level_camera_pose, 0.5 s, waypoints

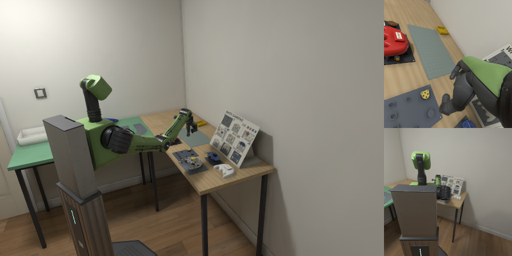R -38 756 1700, -2 100 -2, 44 3 90, 26, tips 16 19 107, 16 75 108, 6 44 74, -10 40 66. Base. Camera 892, -2 38 92, 100 4 0
R490689675498600498544503590026t500500500i500500500m500500500r500500500 B500500500

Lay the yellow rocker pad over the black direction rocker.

R486701678500600500538500592026r500500499
